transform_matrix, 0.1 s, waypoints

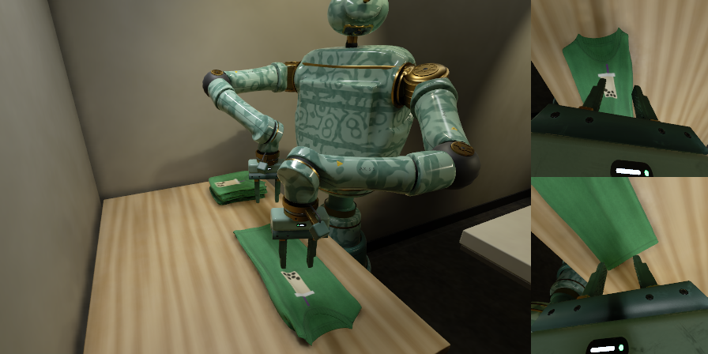R 374 -27 149, 1 0 -100, 78 -62 0, 47. L 522 229 150, 0 -1 -100, 79 -62 1, 47. Base. Camera 898 546 560, -61 -68 -40, -74 67 0
right matrix: 0.620 0.785 0.006 0.374 0.785 -0.620 0.004 -0.027 0.007 0.002 -1.000 0.149; gripper: 0.047
left matrix: 0.619 0.785 0.003 0.522 0.785 -0.619 -0.006 0.229 -0.003 0.006 -1.000 0.150; gripper: 0.047
base: 0.000 0.000 0.000

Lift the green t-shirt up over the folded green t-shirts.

right matrix: 0.723 0.691 0.006 0.366 0.691 -0.723 0.003 -0.006 0.006 0.002 -1.000 0.144
left matrix: 0.722 0.691 0.009 0.522 0.691 -0.722 -0.002 0.211 0.005 0.008 -1.000 0.147
